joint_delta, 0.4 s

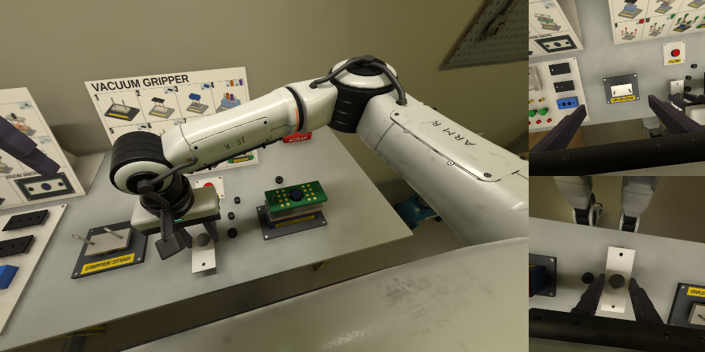R joints 92 -2 -95 99 -89 84 -79, 322 87 869, 0 0 -100, 1 100 0, 49. L joints 126 63 -99 103 112 -109 43, 401 331 1083, 0 0 -100, 0 -100 0, 128. Torso joints 322. Base. Head -14 51. Camera 144 -19 1285, 61 -15 -78, -24 -97 0

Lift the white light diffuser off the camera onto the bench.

R488502486502485488504490 E500499
